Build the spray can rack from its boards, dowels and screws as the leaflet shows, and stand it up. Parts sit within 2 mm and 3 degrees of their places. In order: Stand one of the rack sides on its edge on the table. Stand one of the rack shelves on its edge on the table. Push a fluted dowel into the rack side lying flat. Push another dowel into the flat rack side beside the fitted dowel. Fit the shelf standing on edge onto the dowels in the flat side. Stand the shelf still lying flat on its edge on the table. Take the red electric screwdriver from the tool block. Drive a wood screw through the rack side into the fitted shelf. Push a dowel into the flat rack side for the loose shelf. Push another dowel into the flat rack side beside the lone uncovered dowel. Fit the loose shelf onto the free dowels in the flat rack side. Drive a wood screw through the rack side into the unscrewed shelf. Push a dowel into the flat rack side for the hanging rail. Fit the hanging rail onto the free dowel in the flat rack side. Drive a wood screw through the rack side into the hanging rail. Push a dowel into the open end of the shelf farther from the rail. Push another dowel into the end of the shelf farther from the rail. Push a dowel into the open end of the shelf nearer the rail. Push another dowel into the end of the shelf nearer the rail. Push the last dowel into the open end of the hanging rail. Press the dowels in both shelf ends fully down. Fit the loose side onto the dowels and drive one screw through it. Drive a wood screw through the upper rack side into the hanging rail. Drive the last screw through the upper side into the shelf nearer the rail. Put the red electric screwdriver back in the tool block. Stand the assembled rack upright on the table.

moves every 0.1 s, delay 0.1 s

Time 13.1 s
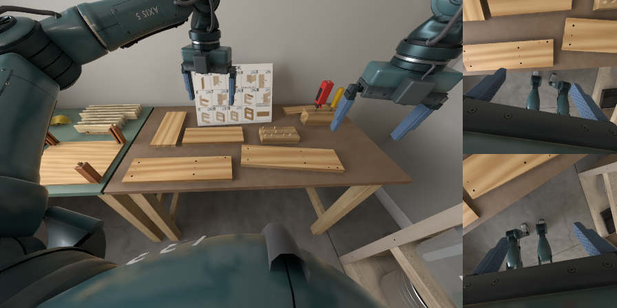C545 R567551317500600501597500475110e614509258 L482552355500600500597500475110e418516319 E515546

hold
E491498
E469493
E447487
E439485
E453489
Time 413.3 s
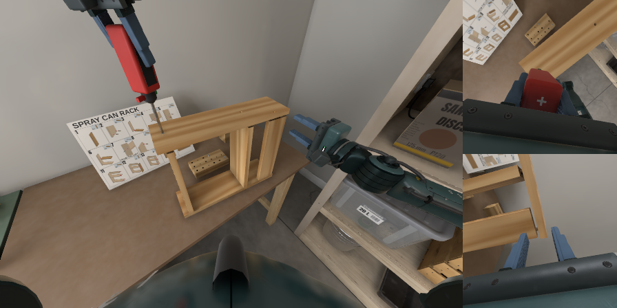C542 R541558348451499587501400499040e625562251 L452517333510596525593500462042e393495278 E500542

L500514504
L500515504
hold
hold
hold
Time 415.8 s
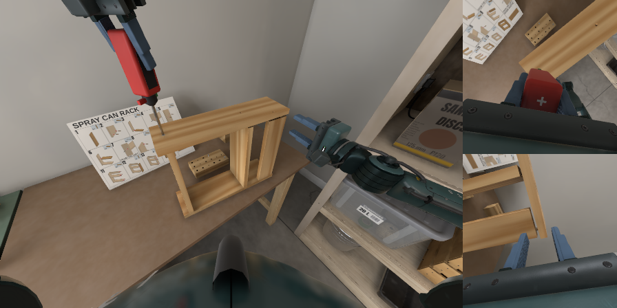C542 R541558348451499587501400499040e625562252 L452518333510596525593500464042e392496278 E500542

L500510503500502500500
L500502501500501500500
L500492500500501500500e502495497
L500482499e506491497
L500478499e507490498
L501482499e506492499
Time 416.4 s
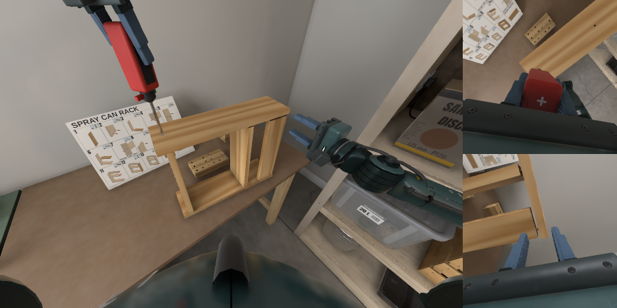C542 R541557348451499587501400500040e626562251 L452513333510596524593500463042e394493277 E500542

L500491500500499500500
L500497500
hold
hold
B501499500
B504494500
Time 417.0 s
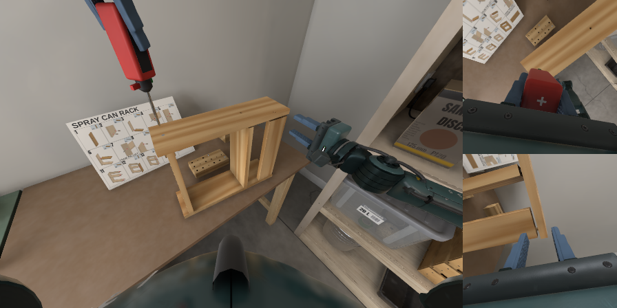C542 R541558348451499587501400500040e626562251 L452511333510596525593500464042e395492277 E500542

B509487500
B514479500
B518473500
B520469501
L501499500 B522466501
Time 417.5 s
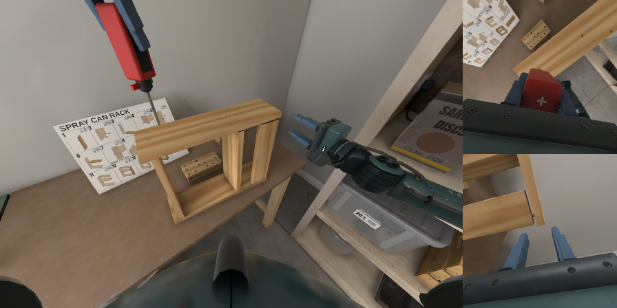C542 R541558348451499587501400500040e624562250 L452511333510596525593500464042e394492276 E500542

B523465501
B523465500
B522467500
B520470500
B517475501
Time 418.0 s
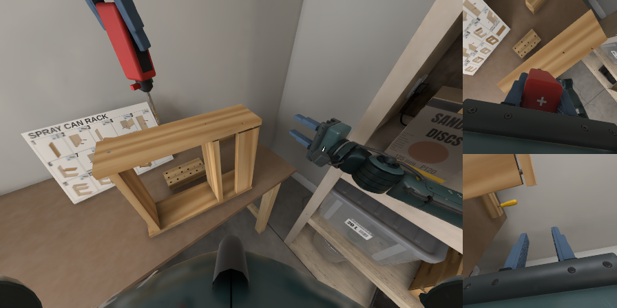C542 R541558348451499587501400500040e624562250 L452511333510596525593500464042e394492276 E500542

B513481500
B508488500
hold
hold
hold
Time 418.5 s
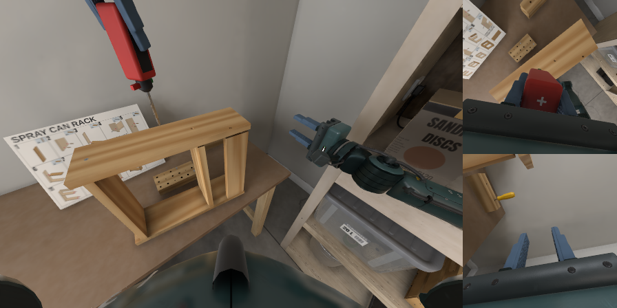C542 R541558348451499587501400500040e625562251 L452511333509596524593500464042e395492277 E500542

hold
hold
L495499510500496500500
L488499522500491500500
L481500538500485500500
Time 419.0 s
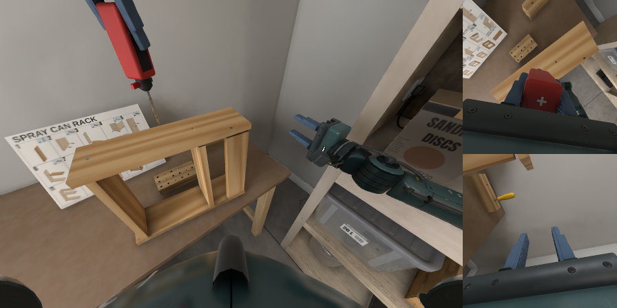C542 R541558348451499587501400500040e625562251 L451510335509596525594500467042e396492277 E500542

L477500548500481500500
L474500552500479500500
L474501551501478501500
L477508545501478501500
L481515538501478500500
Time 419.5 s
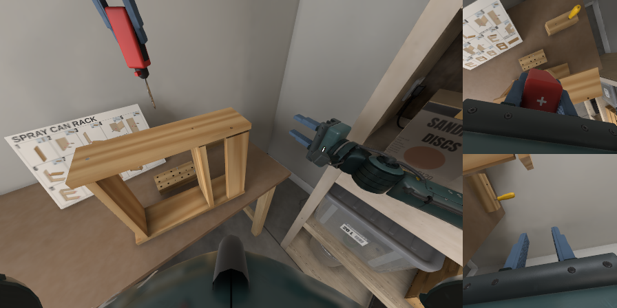C542 R541558348451499587501400500040e626562251 L439511360500597526600500501042e406493286 E500542

L485525529500479500500e513509513
L488535520500479500500e503510509
L493545511500478500500
L496551504501478500500
L498555500500479500500
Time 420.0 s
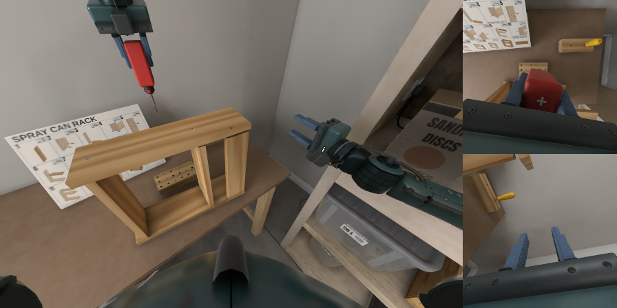C542 R541558348451499587501400500040e625562251 L433532372489596524590500543042e409500293 E500542

L499557498500479500500
L499558498500478500500
L499558498500478500500e497516507
L499557499500478500500
L500555499500479500500
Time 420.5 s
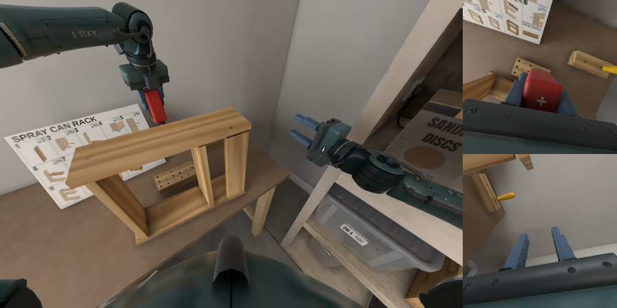C542 R541558348451499587501400500040e626562251 L432559371481596518570500571042e405507295 E500542

L500550499500481500500
L500545498500483500500
L500537498500485499500
L500529499500488499500
L500518500500492500500
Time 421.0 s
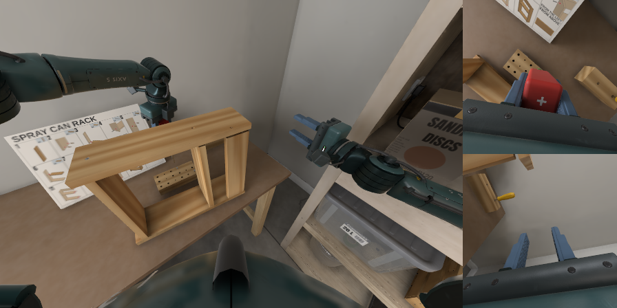C542 R541558348451499587501400500040e626562251 L432583370477597511544500590042e407517300 E500542

L500510499500496501500
L500504499
hold
hold
hold
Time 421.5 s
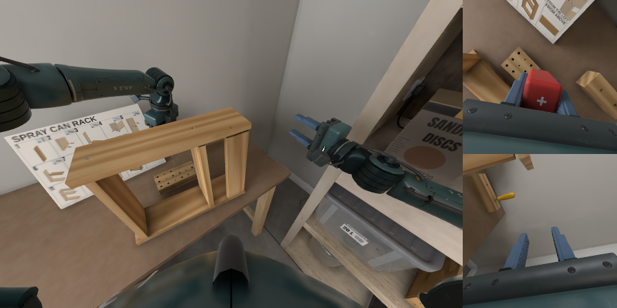C542 R541558348451499587501400500040e626562251 L432588370476596510540500592042e408520301 E500542

hold
hold
L500498500
hold
L500498500
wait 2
L502503500
L503507500
L502508500
L501506500
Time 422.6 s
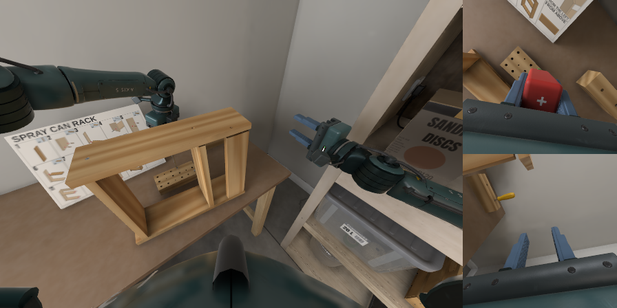C542 R541558348451499587501400500040e626562251 L432590370476596510540500592042e408520301 E500542

L500506499
L500507500
L500507499
hold
L499507499
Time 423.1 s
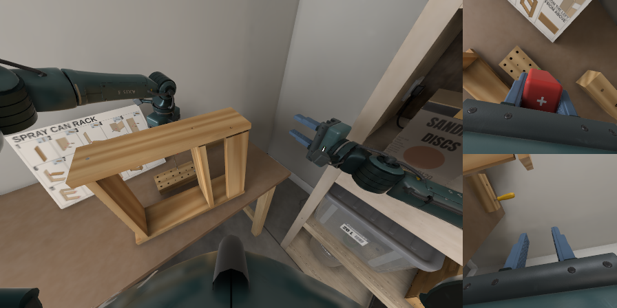C542 R541558348451499587501400499040e625562251 L433591371476596511540500592042e408521302 E500542

L498506499
L499499499
L499491499
L500484500
L500479500e502488498
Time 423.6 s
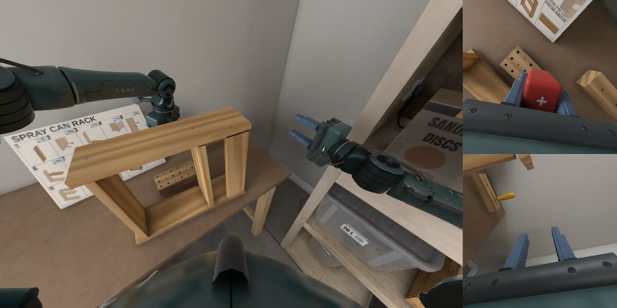C542 R541558348451499587501400500040e626562251 L432589370476597510540501592042e408520301 E500542

L500481500
L500484500
L500484500
L500482500
L501485500
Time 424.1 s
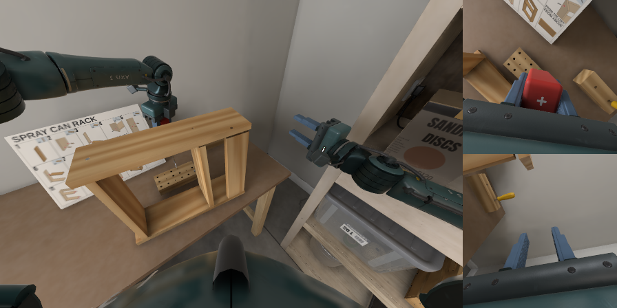C542 R541558348451499587501400500040e625562251 L432579370476596510540501592042e408516300 E500542

L501490500
L500495500
hold
hold
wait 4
L500500500
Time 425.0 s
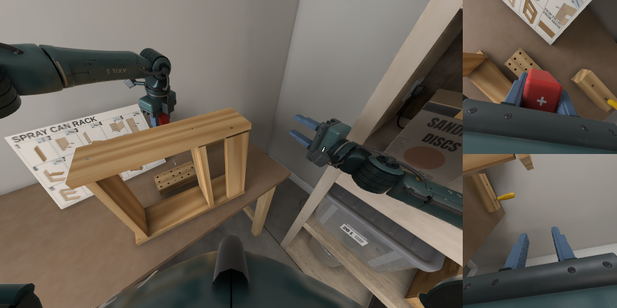C542 R541558348451499587501400500040e625562251 L432577370476596510540500592042e409515300 E500542

hold
hold
hold
L505488498500504500500
L509476496500508500500
L515460493500514500500
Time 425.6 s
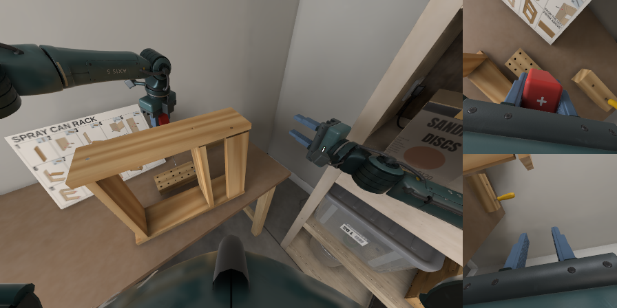C542 R541558348451499587501400500040e626562251 L433576370476596510542501591042e409514300 E500542

L518451491500518500500
L520446491500519500500
L521446491500519500500
L521446492500520500500e508477490
L521446491500520500500e510477491
